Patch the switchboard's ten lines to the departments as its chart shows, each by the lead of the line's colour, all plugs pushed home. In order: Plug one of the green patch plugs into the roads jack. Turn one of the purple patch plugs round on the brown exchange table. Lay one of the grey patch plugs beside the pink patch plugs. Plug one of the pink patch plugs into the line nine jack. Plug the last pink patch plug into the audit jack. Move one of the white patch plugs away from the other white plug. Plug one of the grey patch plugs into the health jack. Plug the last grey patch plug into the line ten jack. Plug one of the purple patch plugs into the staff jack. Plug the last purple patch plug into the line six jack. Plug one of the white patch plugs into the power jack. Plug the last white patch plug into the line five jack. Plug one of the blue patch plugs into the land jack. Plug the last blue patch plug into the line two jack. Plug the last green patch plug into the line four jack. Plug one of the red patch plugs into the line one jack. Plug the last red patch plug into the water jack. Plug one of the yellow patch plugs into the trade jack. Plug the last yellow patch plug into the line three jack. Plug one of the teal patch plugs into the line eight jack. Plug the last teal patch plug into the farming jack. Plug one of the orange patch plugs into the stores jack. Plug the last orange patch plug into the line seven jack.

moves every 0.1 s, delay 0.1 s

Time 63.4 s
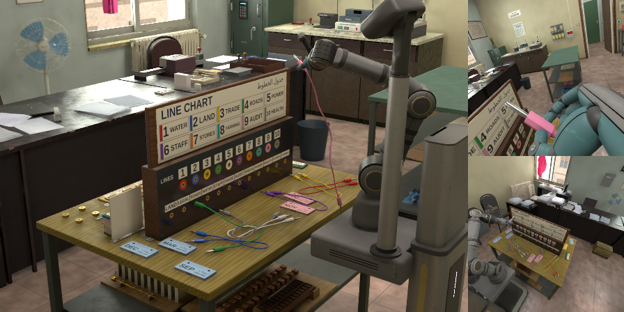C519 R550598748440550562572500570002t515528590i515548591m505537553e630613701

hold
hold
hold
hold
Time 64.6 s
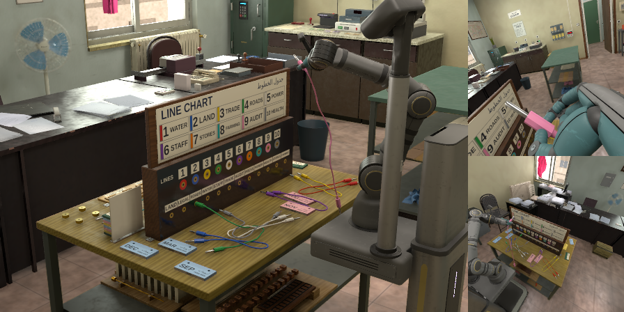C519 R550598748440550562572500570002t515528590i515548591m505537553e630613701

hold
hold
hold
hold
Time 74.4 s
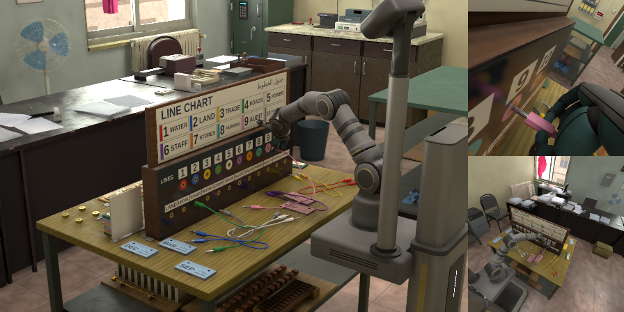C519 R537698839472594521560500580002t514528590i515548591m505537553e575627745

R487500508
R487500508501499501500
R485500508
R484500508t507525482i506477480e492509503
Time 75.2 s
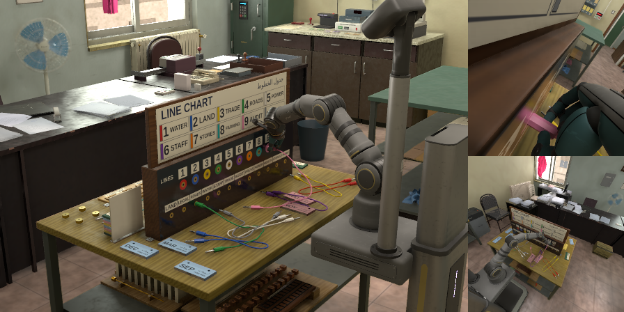C519 R533698842471593522561500580002t512529589i515549591m505537553e572631747

hold
R496500501500499501500t505519488i505481486
R498500499t502507497i502492496
R499500499t500499500i500499500
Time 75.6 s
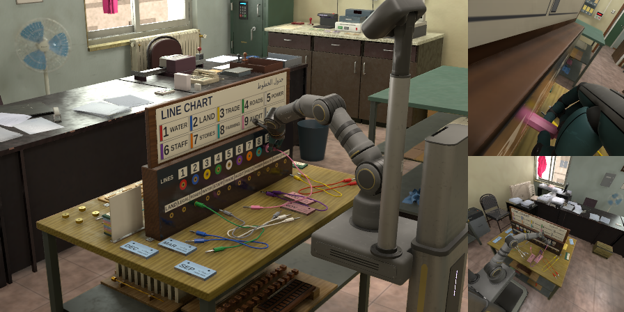C519 R533698842470593523560500580002t512528589i515549591m505537553e572631746

R499499498t500499500i500501500
R501497497t500498500
R505494494t500498499i500501499
R512491490502498499500t500494500i499505499m500500501
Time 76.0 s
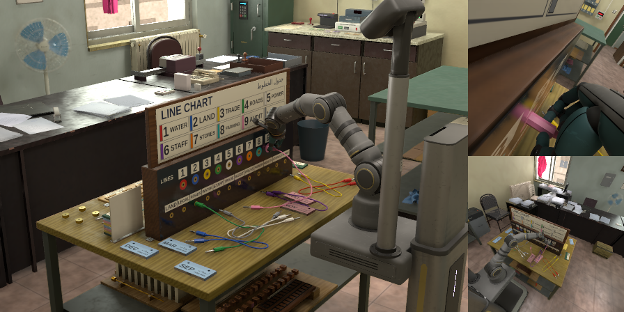C519 R533697841470593522560501580006t512526589i515552592m505537553e573629745

R518489486505497499500t501493501i499507499m500499505
R525490481508495498500t502495502i499507500m500500505
R531492477511494498500t502498501i500503500m500500505
R534495473514491498500m500500505
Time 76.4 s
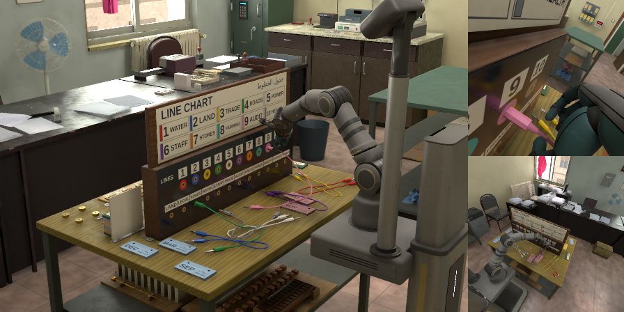C519 R541694836470591529555492583015t513520590i514559591m505537558e577621737

R534499470515490498500m500500504e500481456
R527504468513489498500m500500503
R518508467510490499500m500500502
R508511466508490500500
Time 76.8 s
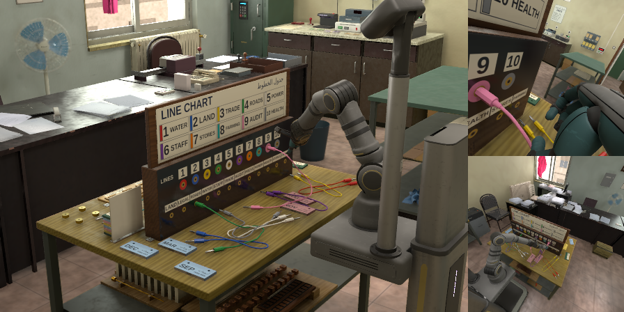C519 R551694825467586540544477587015t514520590i514558591m505537562e578615723

R495515463506489501500
R482519458504487502500
R471523455502486503500
R466526454500486503500
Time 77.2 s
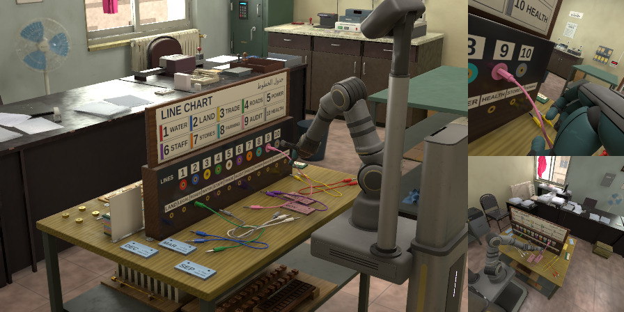C519 R547700810460583539532472591015t514520590i514558591m505537562e583612720

R464529457497487503500
R465531462493487502500
R468534469489488501500
R471537477487489500500
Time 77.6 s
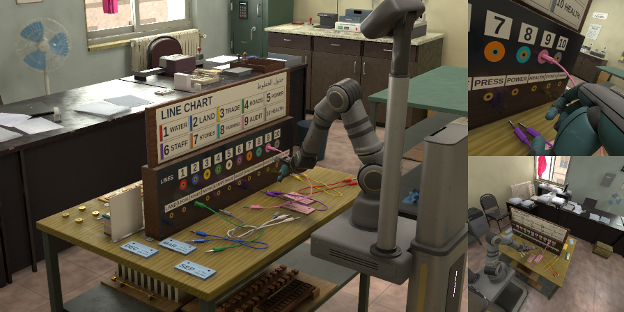C519 R534711795452584527517479596015t514520590i514558591m505537562e578614721

R474540484485491500500
R477539489485492499500
R481535494488494500500
R485528496491496500500
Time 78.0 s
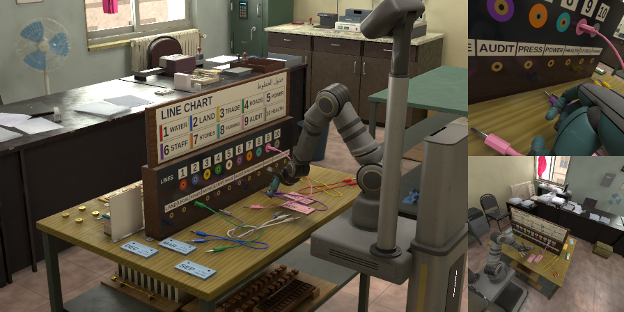C519 R525725790451587508507496600015t514520590i514558591m505537562e571620727

R489520498495497500500
R492512499
hold
hold
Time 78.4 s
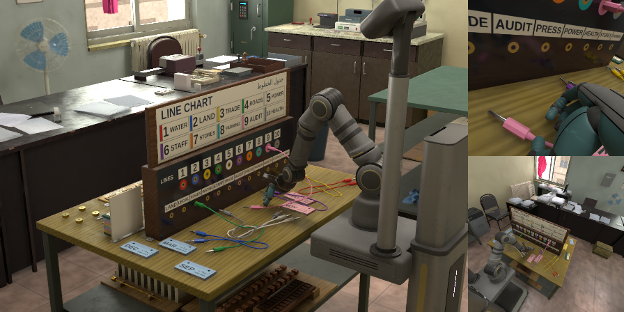C519 R522731789451587502505500600015t514520590i514558591m505537562e568623730

R500500501
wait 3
R494502501
R488505502
R485510502
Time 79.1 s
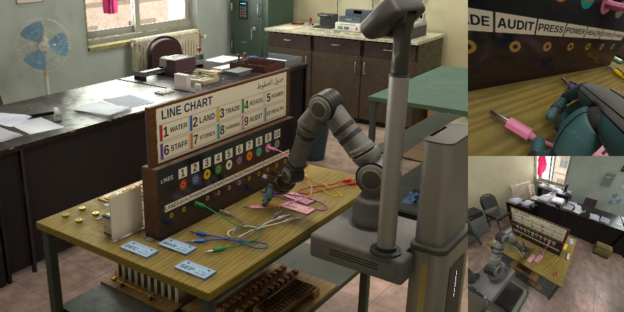C519 R520732789451587502505500600015t514520590i514558591m505537562e567624730

R487512502
R491512501
R495510501
R498507500
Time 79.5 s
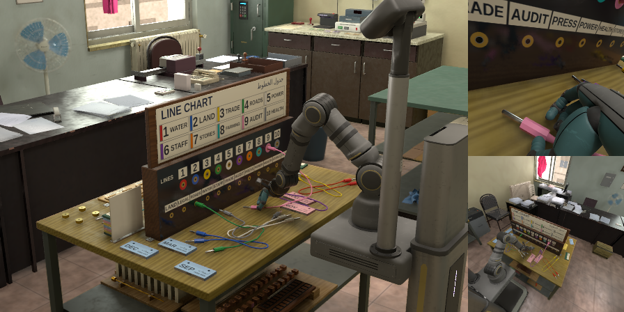C519 R517736789451587502505500600015t514520590i514558591m505537562e563628731

hold
hold
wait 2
Rt501505500i500496500
hold
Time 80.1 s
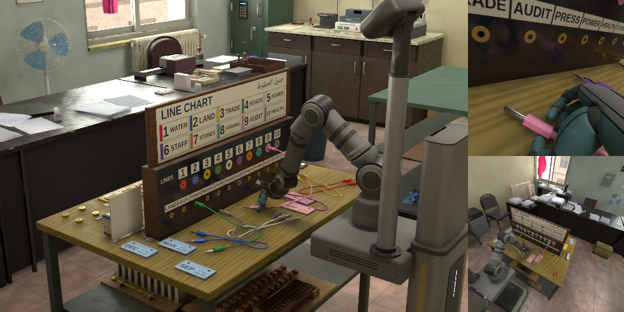C519 R516737789451587503505500600014t514521590i514558591m505537562e562629732

Ri500496500
Ri500496500
Ri501496500
Rt499498500i500496500
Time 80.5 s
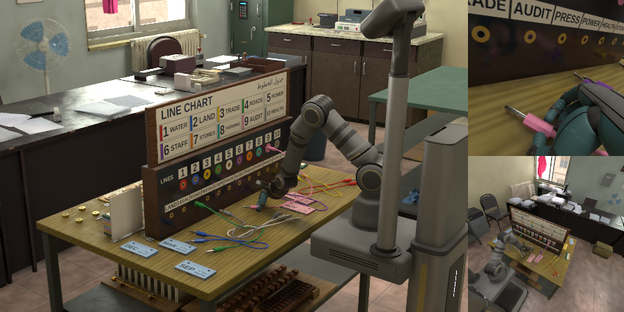C519 R516737789451587503505500600008t515525590i515553591m505537562e562629732

Rt499497500i500496500
Ri500496500
Rt500498500i501496500
Ri500495500
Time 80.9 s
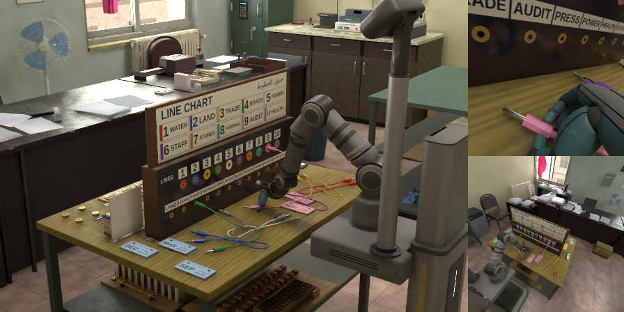C519 R516737789451587503505500600008t514522590i515549591m505537562e562629732

hold
Ri500499500
Rt501511497i502492495m500500499
Rt502522490i504483487m500500497
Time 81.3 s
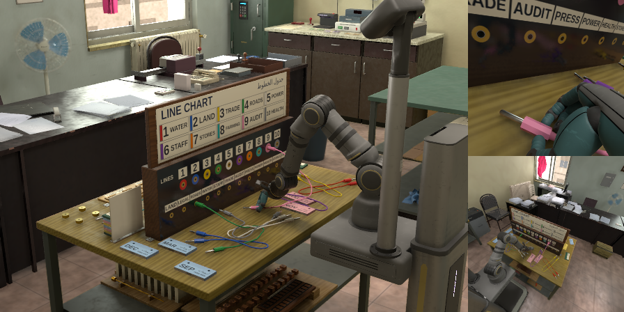C519 R516737789451587503505500600007t514522590i516546591m505537562e562629732

Rt504529483i506478479
Rm500500497
R501498501t505528481i506476478m500500497
R501496501
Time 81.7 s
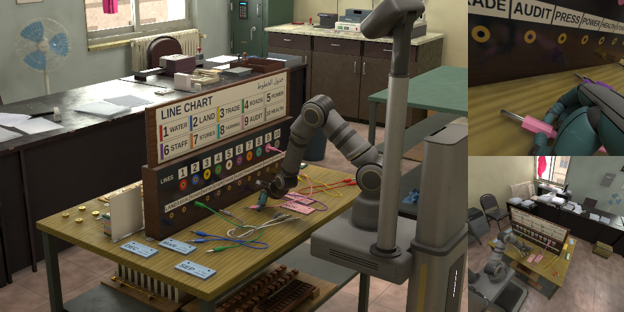C519 R516737789451587503505500600003t514526590i516546591m505537559e562629732

R504492499500501500500m500500497
R508487496500503500500
R515480491499505499500
R523474486499508499500i507475477m500500498
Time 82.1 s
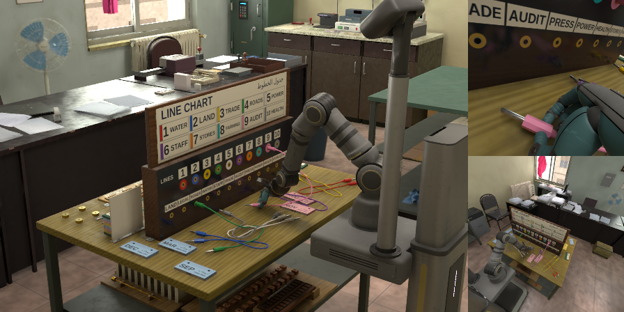C519 R519733788451587504508500600003t514527591i515547592m505537556e565625728

R531470481499512498500
R536468479499516497500
R533471482499518496500i507475476m500501498
R521476490499519496500
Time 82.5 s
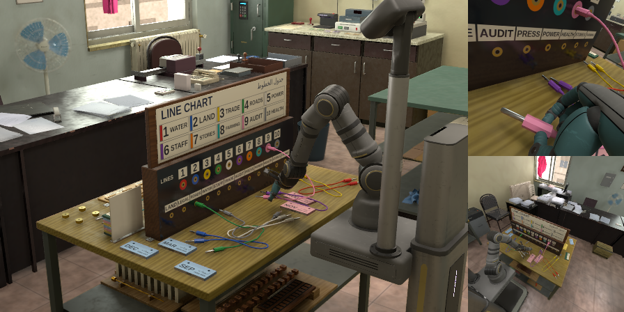C519 R531722782455589511525500597003t514527591i515547592m505537554e572616715

R504484503499520497500
R485491517499520497500
R472499528498519496500
R463504534498518496500
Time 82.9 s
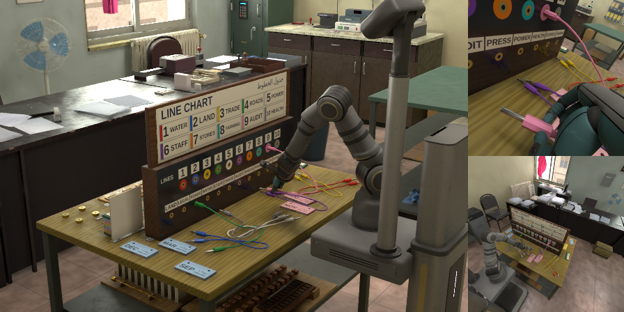C519 R528718786462590520547500588003t514527591i515547592m505538553e569618711

R462506534498515497500
R466506530499511498500
R475504523499507499500
R483502515
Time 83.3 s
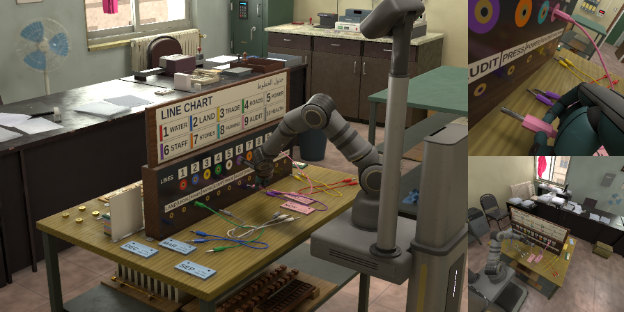C519 R516720797469592524560500580003t514527591i515547592m505538553e559627721

R490501509
hold
hold
hold
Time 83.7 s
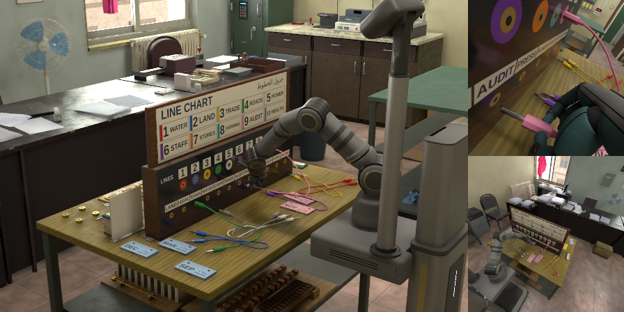C519 R514720799469592524561500579003t514527591i515547592m505538553e558629723

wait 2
R500499501502504503500
R499500502503508505500
R498500502503507504500
R497500503
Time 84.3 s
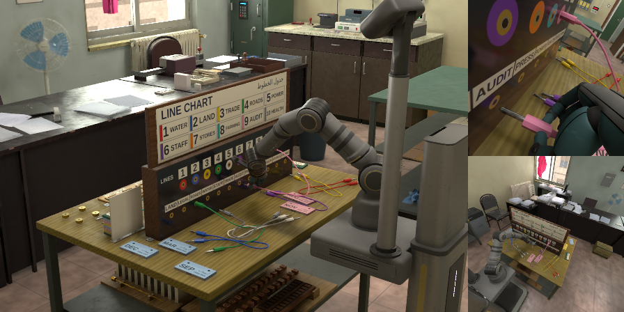C519 R513720799467590528565500576003t514527591i515547592m505538553e557630722

R496500504
R495500505
R493500506
R492499507
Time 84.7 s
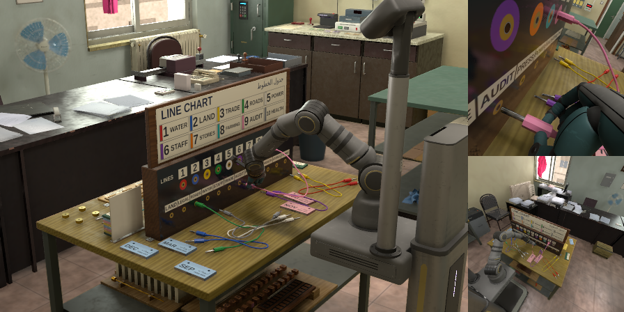C519 R512720801467590529567500575003t514527591i515547592m505538553e556632723

R492499507501500501500
R493499506501499502500
R493500505502498503500
R492500506502498503500
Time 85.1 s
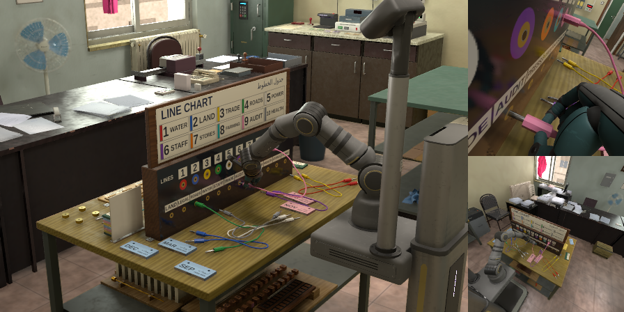C519 R509720803466589530566500575003t514527591i515547592m505538553e555633724

R491500507503498503500
R491499507503497503500
R490499507503497503500
R489500508502497503500
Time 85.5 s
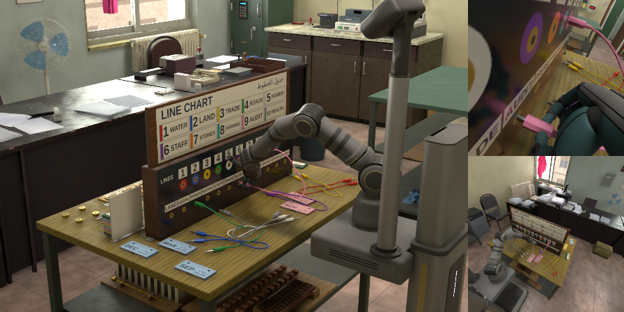C519 R507720805462587532564500577003t513527590i515547592m505538553e554635724

R489500508502497503500e495506498
R490500507502498503500
hold
hold
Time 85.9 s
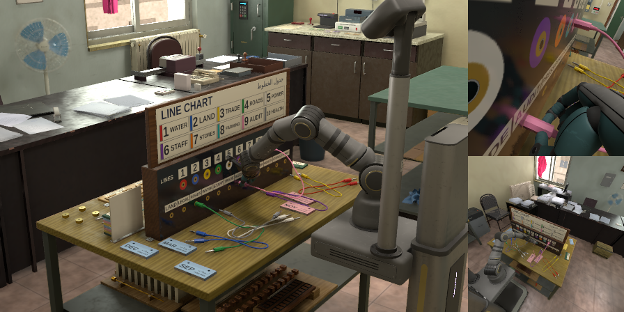C519 R505720806459585533563500578003t513527590i515547592m505538553e553636723

R493499505500498501500
hold
hold
R496500503500499500500t504520487i505478484
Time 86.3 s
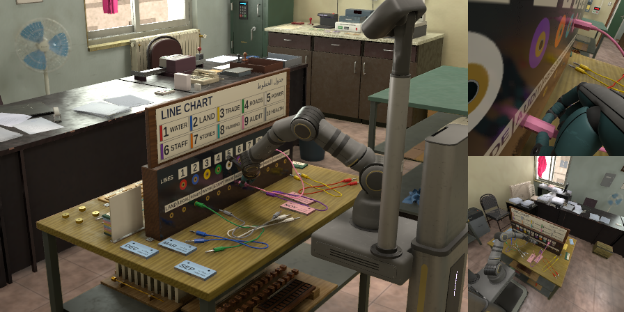C519 R505720806458585533563500578003t512527590i515548592m505538553e553636723

R499500501t502508497i502491496
R500499500t500499500i500500501
R501499499i500501500
R502497498t499498499i499501499
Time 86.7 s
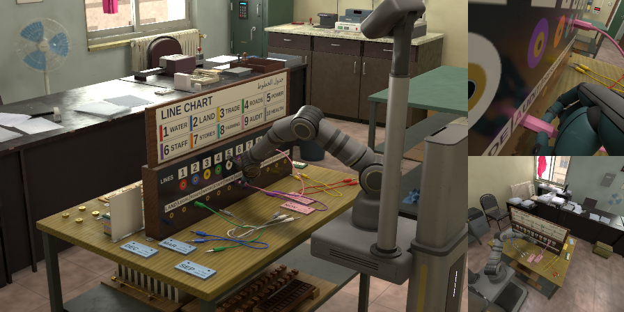C519 R505720806458584533562500578005t513526591i516549593m505538553e553635722

R506494496t500498499i500501499
R510490492499502500500t500494499i499506498m500500501
R514487489499504499500t501493500i499509498m500499505
R516486486499508499500t501497500i499507499m500498506
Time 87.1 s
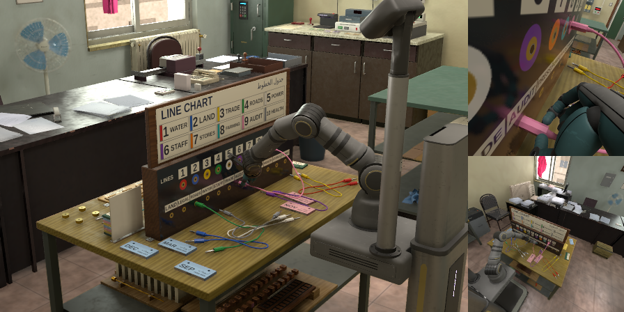C519 R507718804458585533563501578011t512522590i515553592m505538553e555631720

R518486484498512498500t502500501i500503500m500499506
R519487482497517498500t501502501m500500505
R519489482497520497500
R519492482497521497500
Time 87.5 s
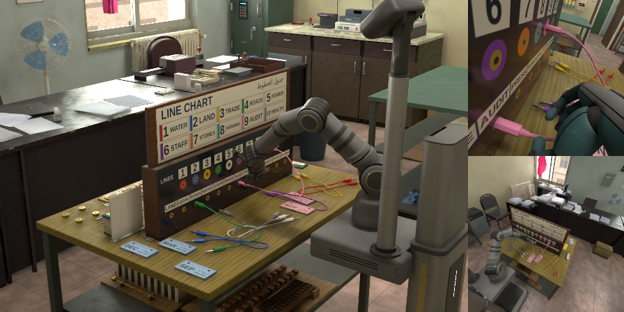C519 R514713798466586537574501567014t514521591i514558591m505536560e559627718

R518495482497521498500m500500501
R518500483497522499500m500500501
R517504484497522499500
R517507486497522499500
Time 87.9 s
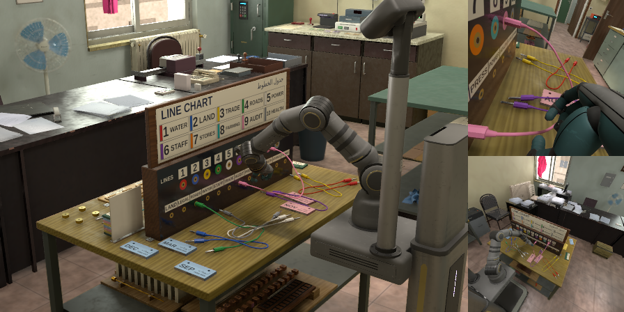C519 R521711791478588542589501545013t514521591i515558591m505536562e559627718

R517508486497522499500e498505510
R518509486497522500500e500504513
R518509486497522500500e501504515
R518509486497522500500e501504514
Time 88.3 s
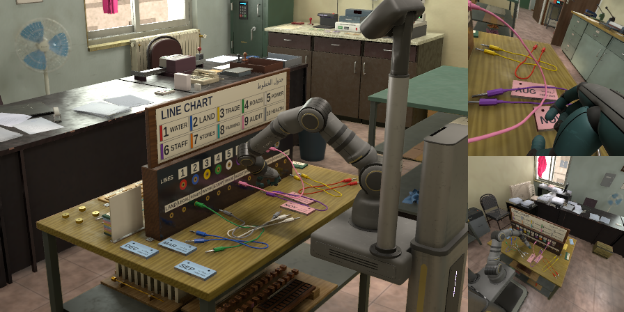C519 R527715786490590543598502519013t514521591i515558591m505537562e558629721

R517508486498522500500e501504515
R517508486498522500500e502504516
R517508487498522500500e502503516
R517509487497522500500e503503517
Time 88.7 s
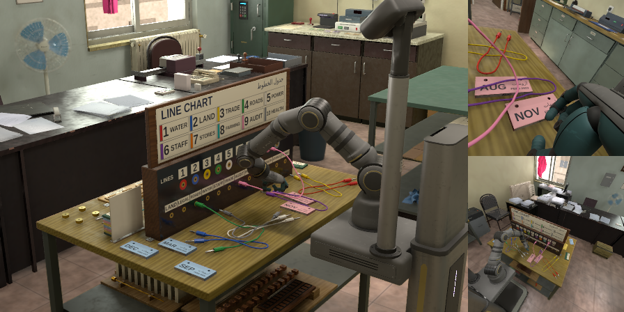C519 R534718781502591542600502492013t514521591i515558591m505537562e559630726

R517509487497522500500e504503517
R518509487497522500500e506503517
R518510487497522500500e507503517
R516512489498519500500e506505517
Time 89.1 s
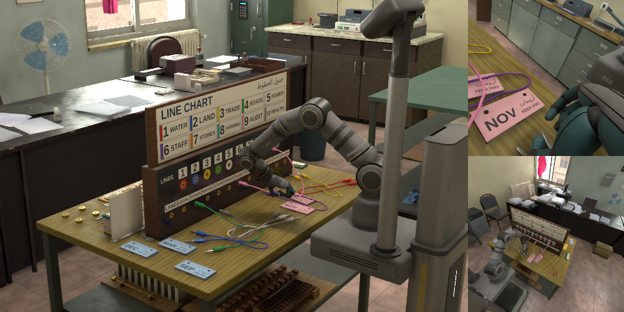C519 R540721776513592537594501465013t514521591i515558591m505537562e561631732

R513516490498516500500e505507518
R509518493499511500500e503509517
R506519496499508500500e502509517
R503517499e501509514
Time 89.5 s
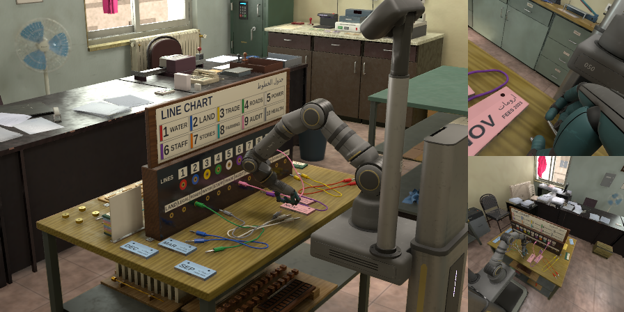C519 R545727772519593533585501448013t514521591i515558591m505537562e562634738

R501513500e500507510
Re500504505
hold
hold
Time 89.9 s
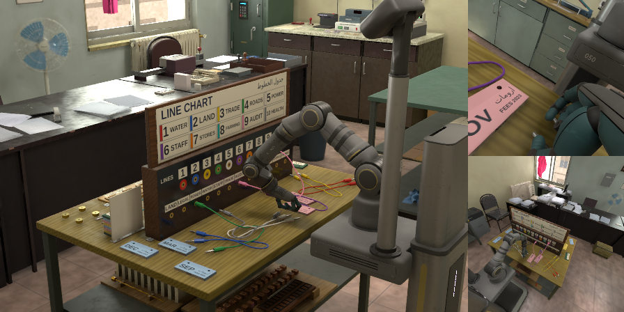C519 R545731772520593532584500446013t514521591i515558591m505537562e562635741

hold
R501503501t501502500
R501507501t501508497i501493497m500500499e500505506
R501512501t501502500i500498500m500500501e500508508
R500513501499500500500t501505498i501494498m500500499e500509509
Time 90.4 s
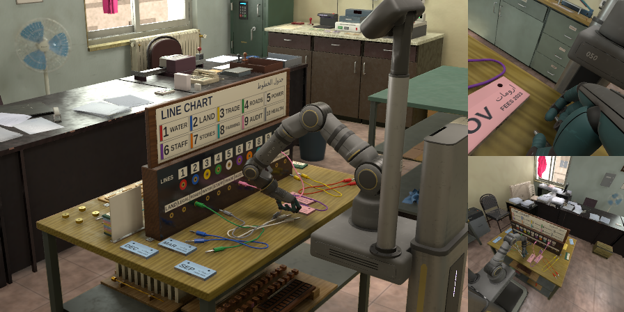C519 R545733772520593532584500446007t515526589i515554590m505537562e562637743

R500512500t501514494i502487494m500500498e500509508
R500509500t500499500i500499500m499500500e501507507
Rt500507497i501492497m500500499e501504505
Rt499492504i498508505m500500502
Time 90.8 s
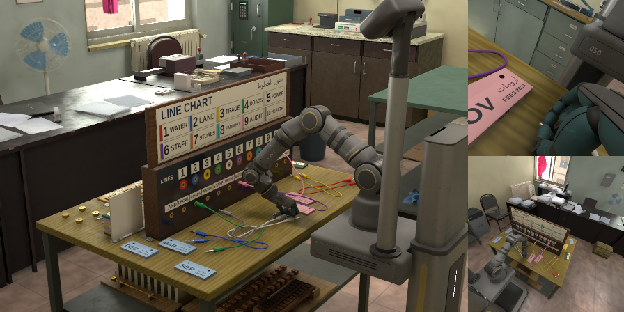C519 R545737772520593531584500446000t515531588i516548588m505536561e562640745

hold
Rt499493503i498508504
Rt500497501i500503501
R500500501
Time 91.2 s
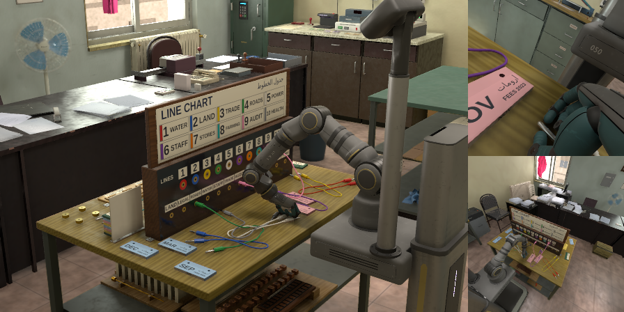C519 R545737772520593531584500446008t514525591i514554592m505536563e562640745

hold
hold
R501500500t500501500i500499500
Rt500506500i500494500
